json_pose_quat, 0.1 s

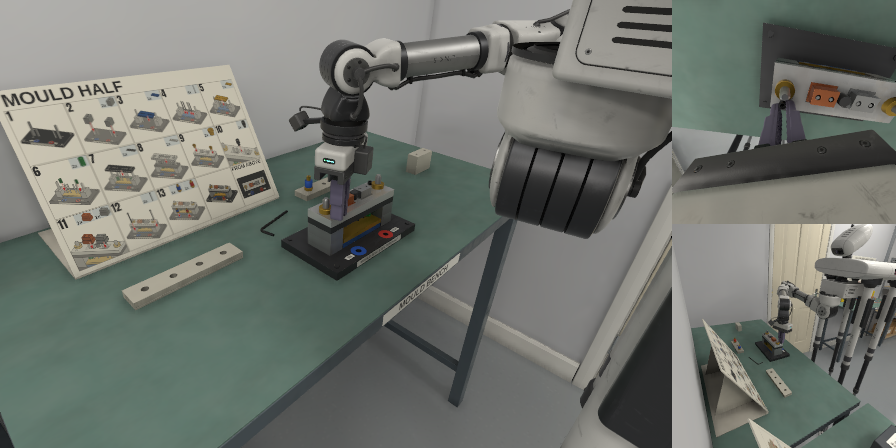R 546 -22 99, 1 1 -100, 42 -91 0, 8. Base. Camera 137 403 418, 60 -62 -51, -70 -71 4
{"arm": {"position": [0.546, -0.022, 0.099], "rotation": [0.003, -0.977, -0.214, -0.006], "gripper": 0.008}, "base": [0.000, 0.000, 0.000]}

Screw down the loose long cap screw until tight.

{"arm": {"position": [0.545, -0.017, 0.098], "rotation": [0.004, -0.999, 0.054, -0.003], "gripper": 0.000}}
